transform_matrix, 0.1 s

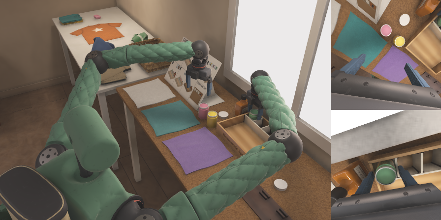R 982 -144 71, 0 0 -100, -44 -90 0, 68. L 797 83 230, 0 0 -100, 0 -100 0, 110. Base. Camera -282 -662 1057, 60 54 -59, 65 -76 -4
right matrix: 0.898 -0.441 0.003 0.982 -0.441 -0.898 0.002 -0.144 0.001 -0.003 -1.000 0.071; gripper: 0.068
left matrix: 1.000 0.000 -0.002 0.797 0.000 -1.000 0.002 0.083 -0.002 -0.002 -1.000 0.230; gripper: 0.110
base: 0.000 0.000 0.000

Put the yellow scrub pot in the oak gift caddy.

right matrix: 0.898 -0.441 0.004 0.982 -0.441 -0.898 0.003 -0.144 0.002 -0.004 -1.000 0.089
left matrix: 0.999 0.044 -0.003 0.798 0.044 -0.999 0.002 0.081 -0.003 -0.002 -1.000 0.229
